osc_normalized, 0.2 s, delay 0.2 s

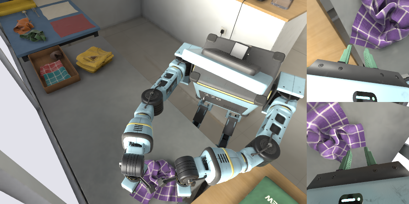R 706 -171 89, 0 -1 -100, 100 -1 0, 38. L 627 -5 78, -1 0 -100, -87 -48 0, 38. Base. Camera 918 30 954, -57 -32 -76, -49 87 0

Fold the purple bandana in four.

[0.001, -0.015, -0.132, -0.004, 0.006, 0.000, 0.31, -0.003, -0.003, -0.117, 0.000, 0.000, 0.000, 0.31, 0.000, 0.000, 0.000]
